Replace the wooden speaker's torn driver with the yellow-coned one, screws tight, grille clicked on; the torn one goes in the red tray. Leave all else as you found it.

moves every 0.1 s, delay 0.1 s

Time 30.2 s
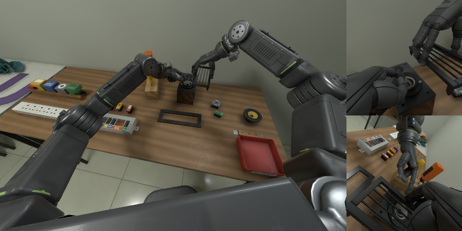C553 R533581370500600500404500529074t511497605i517583605m503584605r489584602l476579590e594551300 L505591365555582483471500404000t527434579i524407602m505466554r492468549l481468546e426573297

B502513426
B502514423
B502514423
Rt504554490 B501513425
B501512429
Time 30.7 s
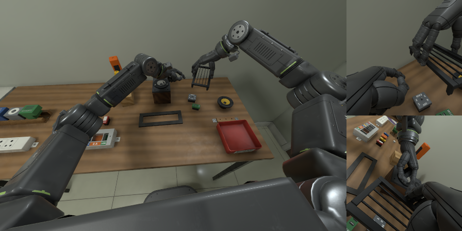C553 R533581370500600500404500529074t511497605i517583605m503584605r489584602l476579590e594551300 L505591365555582483470500404000t527434579i524407602m505466554r492468549l481468546e426573297

B501512435
B501510444
B501508455
B501506467
B500504480
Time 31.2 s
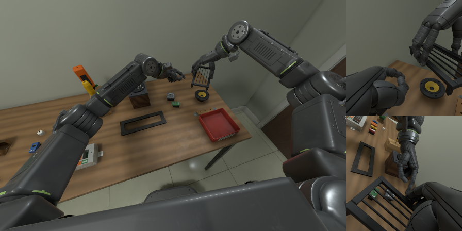C553 R533581370500600500404500529074t513497605i517583605m503583605r489583602l476579590e593551302 L505591365555582483471500404000t527434579i524407602m505466554r492468549l481468546e425573297

hold
hold
hold
hold
R499510479500494500500 L486494482501497497500
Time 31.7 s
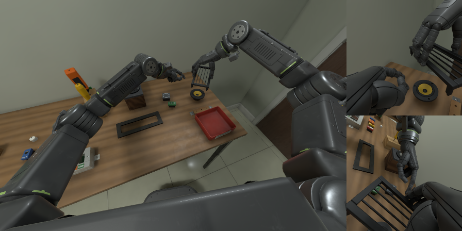C553 R533581370500600500404500529074t513497605i517583605m503583605r489583602l476579590e593551303 L505591365555582483471500404000t527434579i524407602m505466554r492468549l481468546e425573296

R498520458500488500500 L472488465502494493500
R496528442500483500500 L461483451503492491500
R494530438500481500500 L458481447503491490500
R490531440499481500500 L457482448503491490500
R486532445499481500500e512509487 L456484452503492490500
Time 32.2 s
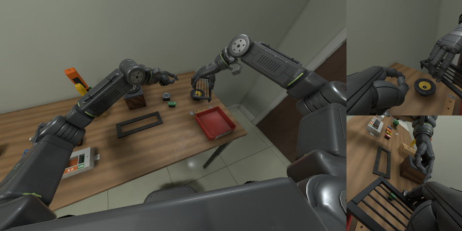C553 R531590352500600501401500511074t513497605i517583605m503583605r489583602l476579590e602557294 L493585351564576492480506402000t527434579i524407602m505466554r492468549l481468546e404580284

R478532449499481500500 L453486457503492490500
R470532453499481500500 L450488462502492490500
R461532458499481500500 L447490468502492490500e454496445
R456532462499481500500 L444492473502492490500
R454531467499482500500 L441494478503492491500
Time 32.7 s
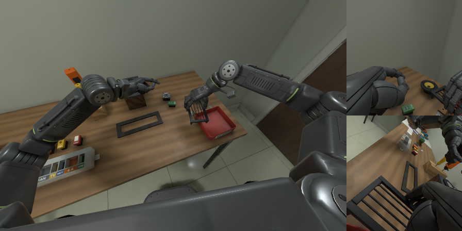C553 R520604333501600500401500483074t513497605i517583605m503583605r489583602l476579590e600562295 L473580335575566504494512401000t527434579i524407602m505466554r492468549l481468546e384581262

R457531471499484500500t502553490r500489501 L439496482503492491500
R466528477499487500500 L437498487503491491500
R477526484500491500500 L436499490503491490500
R488524491 L436500493503492490500
R495522496 L435500495503492491500
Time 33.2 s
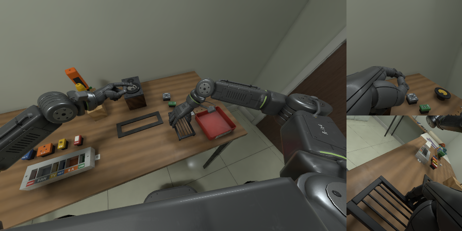C553 R505617323501600499407501464074t513497605i517583605m503583605r489583602l476579590e591569301 L447578330582555516509516402000t527434579i524407602m505466554r492468549l481468546e371570236

R499515498 L434500496503491491500
R501508499 L434500497503491491500
L437500497503491491500
L442500497503492492500e500496476
L443500497503492492500e504517478
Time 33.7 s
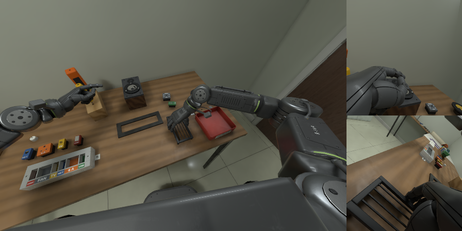C553 R505622322501600499407501463074t513497605i517583605m503583605r489583602l476579590e591571301 L422578329586544527522518404000t527434579i524407602m505466554r492468549l481468546e368560224

L441500497503492491500e509538481
L439502499503491490500e513549486
Rt501553490r501489501 L439503502503491490500e515550495
L443505507503491489500
L448506513503491489500
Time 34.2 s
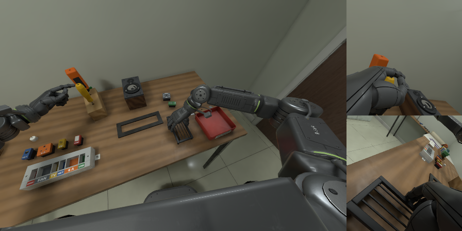C553 R505622322501600499407501463074t513497605i517583605m503583605r489583602l476579590e591571301 L394578330586530541537518409000t527434579i524408602m505466554r492468549l481468546e372576218

L454507521504490489500
L459508529504490489500
L465511538504490488500
L471513547504489488500
L476514555504489488500
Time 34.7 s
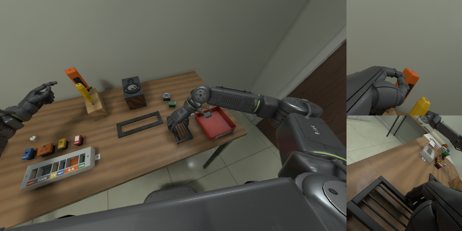C553 R505622322501600499407501463074t513497605i517583605m503583605r489583602l476579590e591571301 L374582342583514554552515416000t527434579i524407602m505466554r492468549l481468546e377587231

L479514559504489488500
L487510548503491490500
L495505530
hold
hold
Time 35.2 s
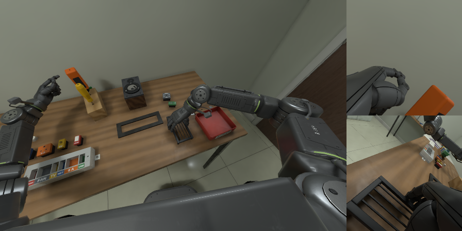C553 R505622322501600499407500463074t513497605i517583605m503583605r489583602l476579590e591571301 L366586361576500565564511424000t527434579i524407602m505466554r492468549l481468546e384591250

hold
hold
hold
hold
L503499500
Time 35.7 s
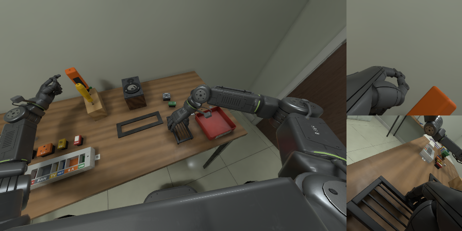C553 R505622322501600499407500463074t513497605i517583605m503583605r489583602l476579590e591571301 L367586361576500565565511424000t527434579i524407602m505466554r492468549l481468546e385592250

R501501500t500552491 L504499500
hold
hold
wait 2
Lt500503504i499500500m500500501
Lt499517517i497501501m500503512r500502507l501501502
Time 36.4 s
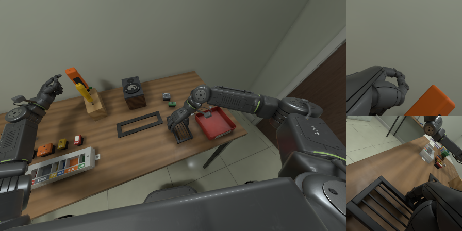C553 R505622322501600499407500463074t512497605i517583605m503583605r489583602l476579590e591571301 L367586362576500565565511424000t527435580i524407602m505466554r492468549l481468546e385592250

Lt494540526i495502502m499487539r499499529l502504515
Lt490560522i495503502m499463548r498475549l499490538
Lt489557510i496503501m499445537r498443545l495459543
Lt490542499m499459515r499448525l492444526
Ll497457505
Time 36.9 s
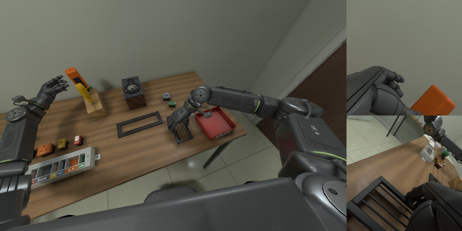C553 R505622322501600499407500463074t512497605i517583605m503583605r489583602l476579590e591571301 L367586362576500565565511424064t518496607i518411604m503427606r490435603l479448591e385592250

Lm500489499r500486498l499477493
Lr500491499l500490495
Rt499540496i500477501m500487500r501492501l500499501 Lt499494501i500507502m500503500r499501499l500501501
Rt499514501i500492501m500495500r500497501l500500501 Lt499492501i500509501m500505500r500504500
Rt500499500i500501500m500501500r500501500l500501500 Li500508501l500501501
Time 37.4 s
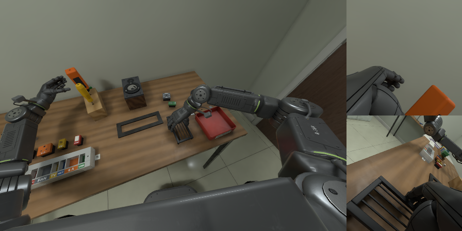C553 R505622322501600499407500463075t512496604i517583605m503583605r489584602l476579590e591571301 L367586362576500565565511424076t513505604i518416605m503416605r489416602l476417588e385592250

Rt500499500i500502500r500501500 Lt500498500i500501500m500499500r500504500l500501501
Rt500499500i500502500m500502500r500502500l500503499 Lt500489501i500504501m500504500l500501500
Rt500499500i500501500m500502500r500503500l500503498 Lt500499500i500501500m500502500r500501500
Rt500497499i500503499m500505500r500505500l500505498 Lt500494501i500503500m500501500r500501500
Rt501497499i500503499l500506497 Lt500504500i500499500m500501500
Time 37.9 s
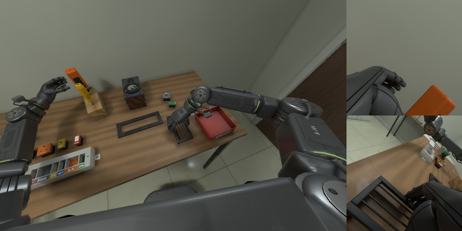C553 R505622322501600499407501463081t512492604i518587605m503587605r489588602l477581589e591571301 L367586362576500565565511424065t512498605i518421606m503419605r490419602l476419589e385592250

Rl500508496 Li500499500
Ri500501500 Lt500504499
Rt500499500
Rl500501500
hold
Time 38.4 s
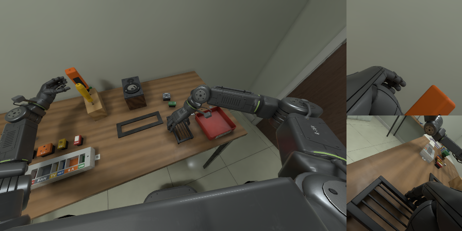C553 R505622322501600499407501463081t513489603i518589604m503590605r489590602l477588585e591571301 L367586362576500565565511424069t512501604i518420606m503420605r490420602l476419589e385592250

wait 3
L502499500
L507499504e500498503
R501497499 L513499509
R501488499 L517499513
R501477499 L519499514
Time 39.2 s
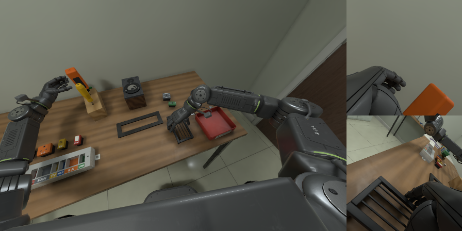C553 R505621322501600499407501463081t513489603i518589604m503590605r489590602l477588585e591571301 L370586364576500565565511424069t512501604i518420606m503420605r490420602l476419589e385592252

R501469499 L520498515
R501466500 L521498516
R501466500e501484504 L522499517
R501467499e500484504 L523499518
R501477499 L523499518
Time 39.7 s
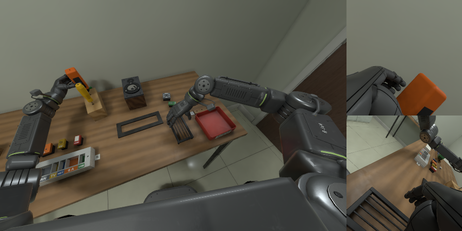C553 R505609322501600499407501463081t513489603i518589604m503590605r489590602l477588585e592566302 L378586371576500565564511424069t512501604i518420606m503420605r490420602l476419589e387592255

L522499517
R501496499 L516499511
hold
R500499499 L503499501
hold
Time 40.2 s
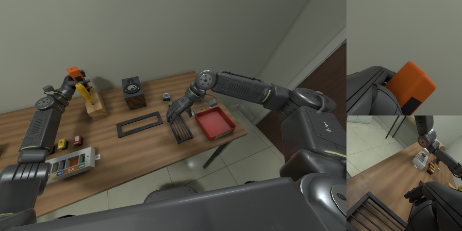C553 R505605322501600499407501463081t513489603i518589604m503590605r489590602l477588585e592564302 L384586376576500565565511424069t512502604i518420606m503420605r490420602l476419589e391593260

hold
hold
Rm500499500
Ri499500500m500487500r500493501l500498501 Lt500499501
Ri497500500m501460488r500472498l501484506 Lt500498501
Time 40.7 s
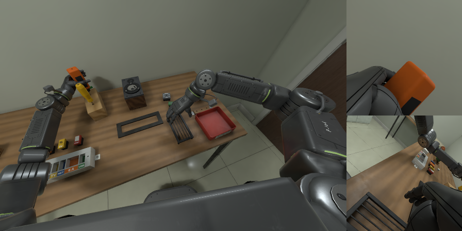C553 R505605322501600499407501463081t513489603i518589604m503589605r489590602l477588585e592564302 L384586376576500565565511424070t512502604i518420606m503420605r490420602l476419589e391593260

Ri496500500m501453471r501450478l504457500
Ri496500500m502463460r502453458l506447477
Rm501484469r501473460l504463462
Rr501492476l502486467
Rm500499495r500499493
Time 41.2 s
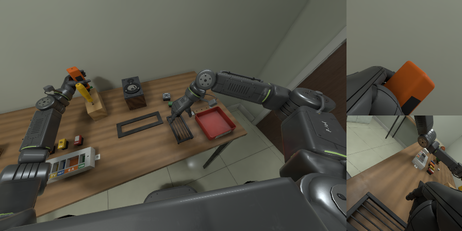C553 R505605322501600499407501463061t513489603i513588604m505537564r491534560l482532557e592564302 L384586376576500565565511425070t512502605i518420606m503420605r490420602l476419589e391593260

Rr501500498 Lt501497500
Rr500500498l500500498 Lt500501500i500502500m500502500r500502500l501504502
Li500514500m500516500r500516500l500512503
Rr500500498l500500498 L501499500500500500500i501519501m499515502r499518501l497519504
Li501521499m500520496r499520498l498519503
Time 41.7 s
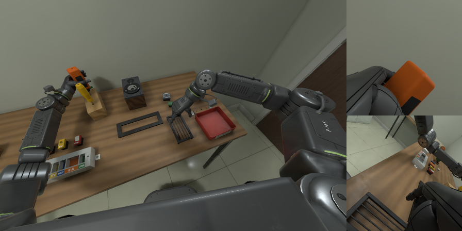C553 R505605322501600499407501463060t513490603i513588604m505537563r491533557l482533552e592564302 L385586376576500565565511425060t513505604i518432606m503432606r489432603l476430592e391593260

Rr500500499 Li501520496m501519494r500520495l500519500
Rr500500499 Lt501492500i500520494m501519492r501519494l504517498
Rl500500499 Lt502484500i499519492m501517490r502518492l506517496
Li498518491m500516489r502516490l506516495
Li497517490m500514488r502515489l506515494
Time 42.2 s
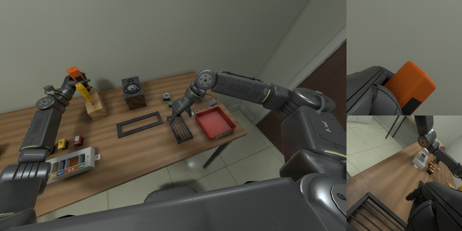C553 R505605322501600499407501463060t513490603i513588604m505537563r492533556l482533550e592564302 L385586376576500565565511425028t515496604i520454601m504458595r490458595l477451592e391593260

Li497517490m500513487r502514488l506515493
Lt498495501m501512488r502514488l506515493
L501498498r502514488
Lt497496501i499514492r502513488
hold
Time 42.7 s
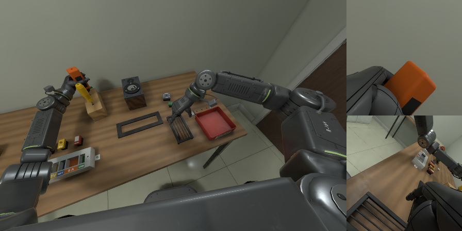C553 R505605322501600499407501463060t513490603i513588604m505537563r492533556l482533550e592564302 L385586376576498565565512425025t516496604i517456599m504461593r491462592l476454591e392594260

hold
L501497498
L501486498
L500472498
L500459498
L501453498
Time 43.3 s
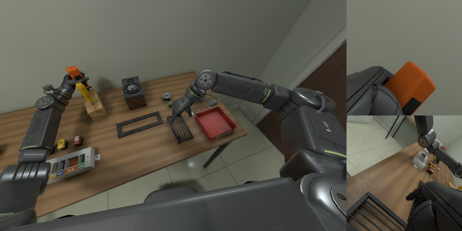C553 R505605322501600499407501463060t513490603i513588604m505537563r492533556l482533550e592563301 L385582376576498565565512425025t516496604i517456599m504461593r491462592l476455591e389591259

L502451498e477467497
L501453499
L500467499
hold
hold
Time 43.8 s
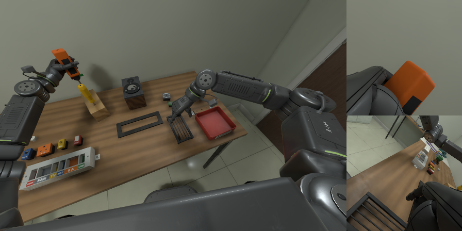C553 R505605322501600499407501463060t513490603i513588604m505537563r492533556l482533550e592563302 L385565376576499565565511425025t519497604i517456599m504462593r491463592l476456591e382581258

hold
hold
hold
B500500503
B500500515
B501499534
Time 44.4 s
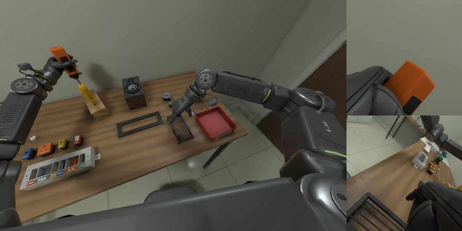C553 R505605322501600499407501463060t513490603i513588604m505537563r492533556l482533550e592563302 L385564376576499565565511425025t519497604i517456599m504462593r491463592l476456591e381580258

B501498550
B501498557
B500499554
B500499543
B500499525
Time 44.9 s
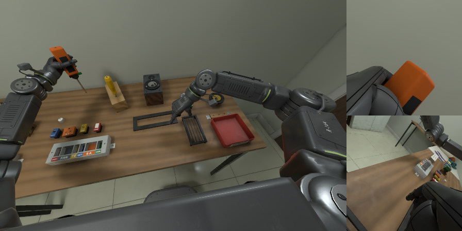C553 R505605322501600499407501463060t513490603i513588604m505537563r492533556l482533550e592563302 L385564376576499565565511425025t519497604i517456599m504462593r491463592l476456591e382580258

hold
hold
hold
hold
hold
